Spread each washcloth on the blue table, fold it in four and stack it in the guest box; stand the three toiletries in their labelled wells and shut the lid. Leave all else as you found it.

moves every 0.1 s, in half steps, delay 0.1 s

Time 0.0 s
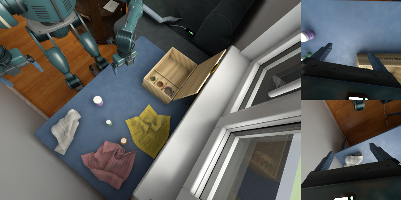C570 R394655317499600501576500565110e320592329 L494671348499600499576501565110e504628423

hold
R500496500 L500496500
R500484500e500484500 L500484500e500484500
R500470500e500468500 L500470500e500468500
R500458500e500458500 L500458500e500458500
R500448500e501456502 L500450500e499454498
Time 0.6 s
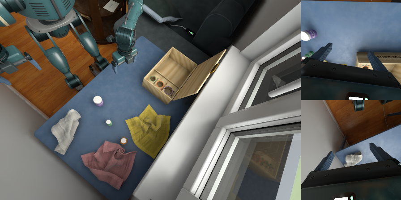C570 R394648317499600501576500565110e320587330 L494665348499600499576501565110e504622423

R500448500e501456502 L500448500e499454498
R500456500e500456500 L498454501e500458500
R500458500e500456500 L500458500e500458500
R500460500e500458500 L500460500e500458500
R500458500e500458500 L500458500e500458500
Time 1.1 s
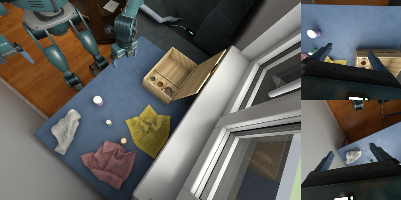C570 R394636317499600501576500565110e320575330 L494653348499600499576501565110e504610423

R500460500e500458500 L500460500e500458500
R500460500e500458500 L500460500e500458500
R500462500e500460500 L500462500e500460500
R500466500e500462497 L500466500e500464500
R500480500e500472497 L500480500e501474502
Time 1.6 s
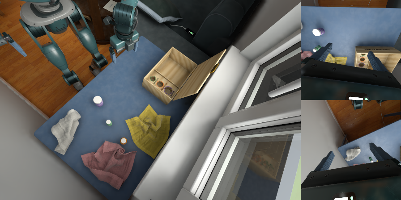C570 R394625317499600501576500565110e320564330 L494642348499600499576501565110e504599423

hold
hold
hold
hold
hold
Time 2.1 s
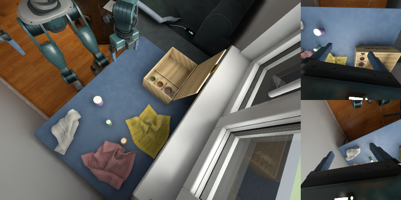C570 R394625317499600501576500565110e320563330 L494641348499600499576501565110e504598423

B503501500
B514505500
B530509500
B541513500
B544513500
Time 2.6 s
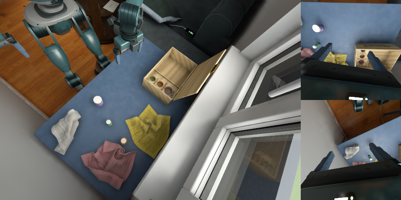C570 R403624311500600501576500565110e329562324 L504641342499600499576501565110e514598417

B537511499
B523507499
hold
hold
B499500500
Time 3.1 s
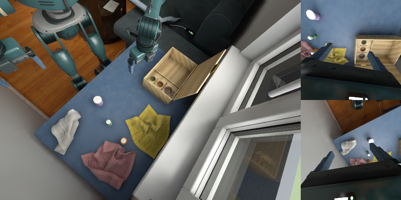C570 R413624305499600501576500565110e339562318 L513641336499600499576501565110e523598411

B502501500
B504501500
B505501500
B505502500
B506502500
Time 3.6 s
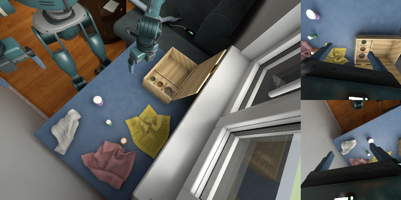C570 R414625304499600501576500565110e340562317 L514641335499600499576501565110e525598410

B507502500
B508502500
B508503500
B508503500
B509503500
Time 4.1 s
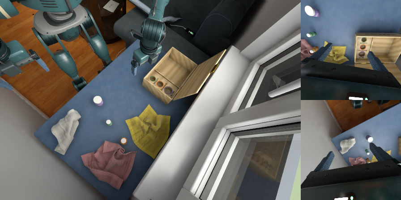C570 R418625302499600501576500565110e344562315 L518641333499600499576501565110e528598408

B509503500
B510503500
B510503500
B510503500
B510503500
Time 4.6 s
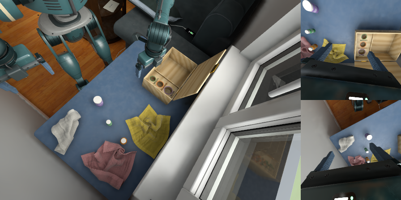C570 R422625299499600501576500565110e349562312 L523641330499600499576501565110e533598405

B511503500
B511503500
B510503500
B510503500
B510503500
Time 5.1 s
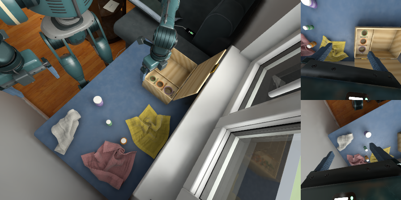C570 R427624295499600501576500565110e354562308 L528641327499600499576501565110e538598401

B509503500
B509503500
B508503500
B508503500
B507502500
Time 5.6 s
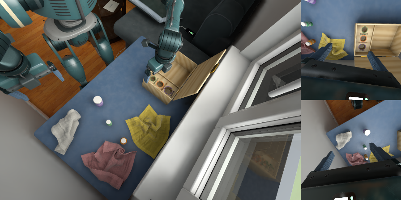C570 R431625293499600501576500565110e358562306 L532641324499600499576501565110e542598399

B507502500
B506502500
B505502500
B504501500
B504501500
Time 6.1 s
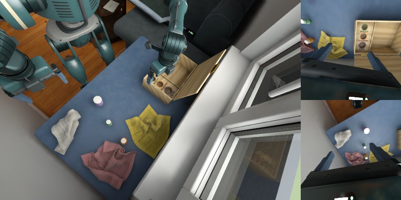C570 R434624291499600501576500565110e361562304 L535641323499600499576501565110e545598397

hold
B502500500
hold
hold
hold
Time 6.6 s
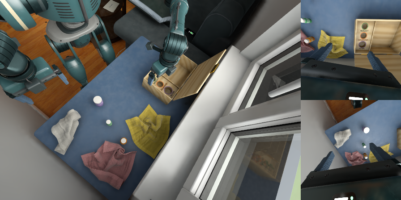C570 R435624290499600501576500565110e361562303 L535641322499600499576501565110e545598396

hold
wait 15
L485506497500506500497
L469512494500512500494
L454518491500514500500
L446520490500516500497
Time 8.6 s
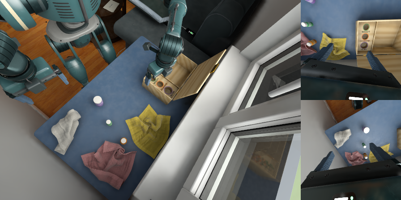C570 R435624290499600501576500565110e361562303 L529644321499600499580501560104e544599395

L436522487500518500500
L427526486500518500497
L422530486500520500500
L419530486500520500497e476510468
L415532484500520500500e471506464
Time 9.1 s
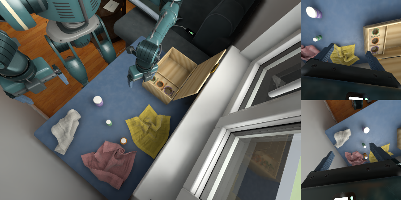C570 R435624290499600501576500565110e361562303 L510651317500600500590501545095e539602387

L412534483500520500497
L409534483500520500500
L412534483500520500497
L415538484500518500500
L418538484500518500497
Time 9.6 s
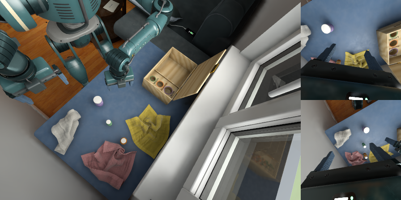C570 R435624290499600501576500565110e361563304 L486660313500600500596500527089e529607376

L423536485500516500500
L427536486500514500497
L436538487500512500500
L446536490500510500497
L455536492498506501500e469512484
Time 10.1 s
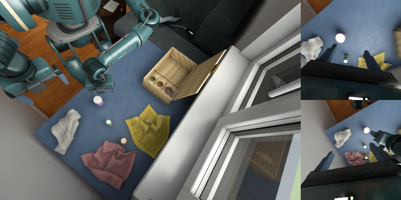C570 R435625290499600501576500565110e361563304 L468670310500600501599500515080e516612367

L465536492498504501500
L475536494
L482538497
L487538497
L487540497
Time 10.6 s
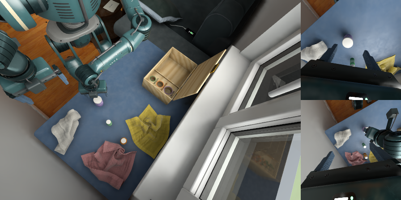C570 R435625290499600501576500565110e361563303 L461680308500600500599500514080e510617365

L490534498
L492526499
L496514498
hold
hold
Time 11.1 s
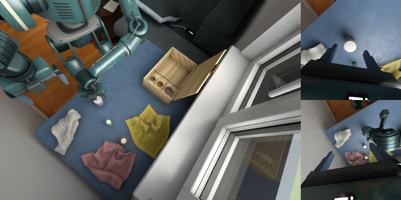C570 R435624290499600501576500565110e361563303 L459686308500600500599500514080e508620365

hold
L500510500500500500495
L500522500500500500491
L498534501
L497540500500500500496
L496544501
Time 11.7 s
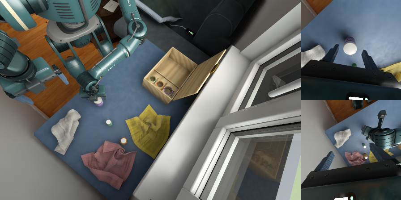C570 R435624290499600501576500565110e361563303 L459693308500600500599500514067e507624365

L497542500500500500495
L497536500
L498528501e492508499
L498516501
hold
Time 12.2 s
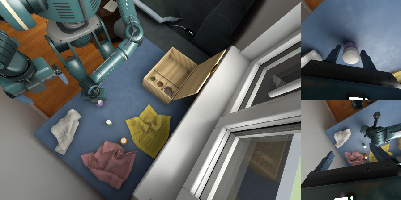C570 R435624290499600501576500565110e361562303 L458701308500600500599500514062e504628365

hold
hold
L500500500500500500496
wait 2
L500500500500500500496
hold
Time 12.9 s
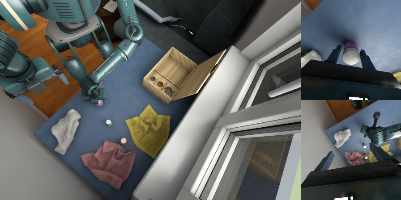C570 R435625290499600501576500565110e361563303 L458701308500600500599500514054e504628365

L500500500500500500496
hold
L500500500500500500496
hold
L500500500500500500496
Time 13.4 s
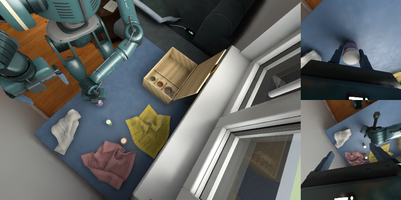C570 R435624290499600501576500565110e361563303 L458701308500600500599500514046e504628365

hold
L500498500500500500496
hold
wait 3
L507476505
L512454511
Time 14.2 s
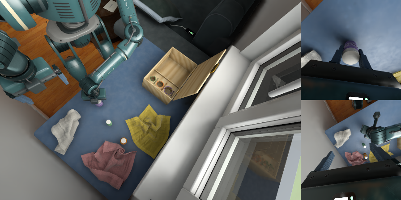C570 R435625290499600501576500565110e361563303 L459699309500600500599500514043e505627365

L517446515
L519452521
L523470525
L527490530
L533500538500498500500
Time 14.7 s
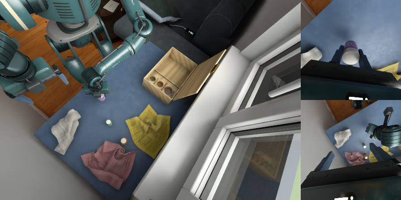C570 R435625290499600501576500565110e361563303 L465690314500600500599500514043e516622369

L536500545500496500500e549492530
L543500553502494499500e553488534
L546500558502494499500
L550500562500494500500
L554500567500494500500
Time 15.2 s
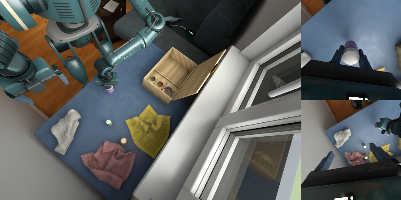C570 R435625290499600501576500565110e361563303 L476690329500600499598500518043e531620379

L559500573501492502500
L560500575503492500500
L561500576502490499500e556486576
L564500579500490500500e552484584
L565500581500490500500e550484594
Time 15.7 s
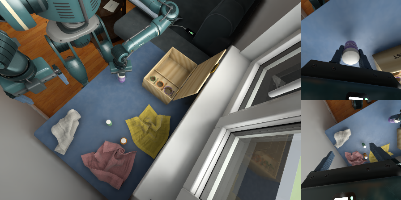C570 R435625290499600501576500565110e361563303 L493690349500600499596500526043e546618400

L566500583502490499500
L564500582503490500500
L564500582501490502500
L564500579500490500500
L563500578502492499500
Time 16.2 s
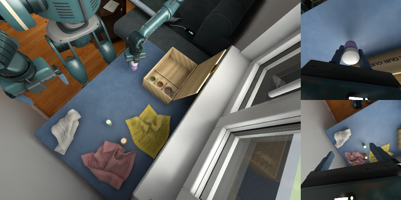C570 R435625290499600501576500565110e361562303 L511690371500600500594500535043e555615429

L559502576502492499500
L556502573500492500500
L552500568500492500500
L551500564500492500500
L548500559502492499500
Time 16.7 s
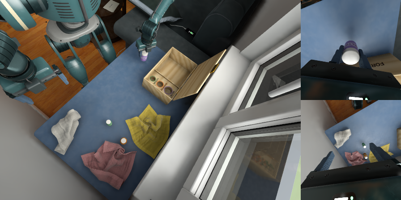C570 R435624290499600501576500565110e361562303 L526690390500600499591500542043e553612457

L542502556502494499500
L536502548500496500500
L531500539500496500500
L526500533
L520502525502498499500
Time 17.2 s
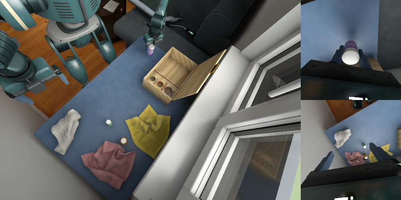C570 R435624290499600501576500565110e361562303 L536691402500600500589500546043e547610472

L515506519
L511512514
L510520512
L509526511
L506528511
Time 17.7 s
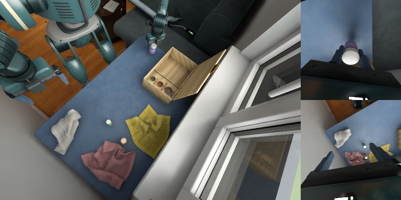C570 R435624290499600501576500565110e361562303 L539695406501600500589499546043e545610475

L505528509
L505524506
L504518505
L501510502
hold
